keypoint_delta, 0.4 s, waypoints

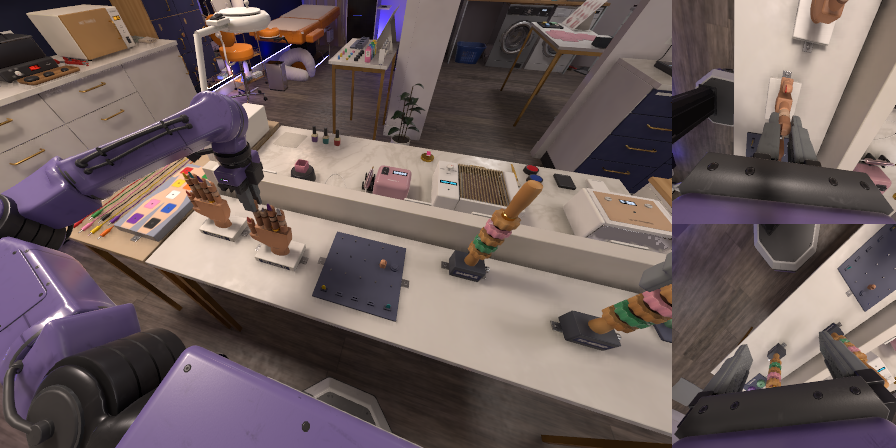R 373 222 75, 0 100 0, -65 0 76, 94. L -205 402 408, 0 100 0, 29 0 96, 17. Base. Camera 617, 0 76 65, 100 0 0

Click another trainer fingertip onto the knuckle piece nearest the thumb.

R500500500 L500515500496501485505501515 B500500500
